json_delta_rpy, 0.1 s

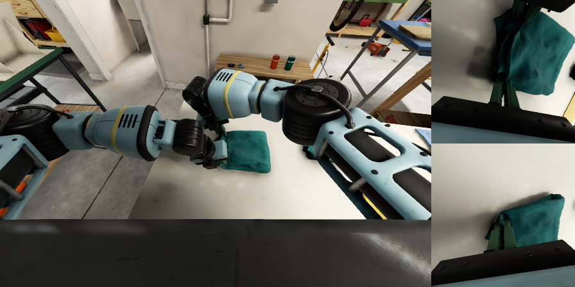R 553 -30 844, -7 -42 -90, -5 -90 42, 6. L 426 -21 844, 16 -41 -90, -4 -91 41, 6. Base. Head 0 55. Camera 185 0 1304, 57 0 -82, 0 -100 0

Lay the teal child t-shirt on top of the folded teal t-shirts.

{"right": {"position": {"x": -0.7, "y": -2.0, "z": 9.4}, "rotation": {"roll": 0.8, "pitch": 0.0, "yaw": 0.3}, "grip": 0.06}, "left": {"position": {"x": 0.0, "y": -1.4, "z": 10.1}, "rotation": {"roll": 1.3, "pitch": -0.1, "yaw": 0.7}}}
